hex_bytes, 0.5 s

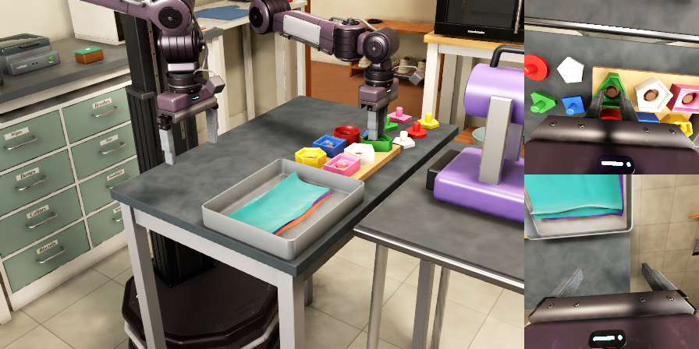R -160 434 996, 0 100 0, -61 0 -79, 110. L 248 510 1208, 0 100 0, -62 0 -79, 29. Base. Camera 570, -2 45 89, 100 5 0

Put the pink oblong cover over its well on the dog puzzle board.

8008008008008008000117CA7117358097FA772BD3800800800
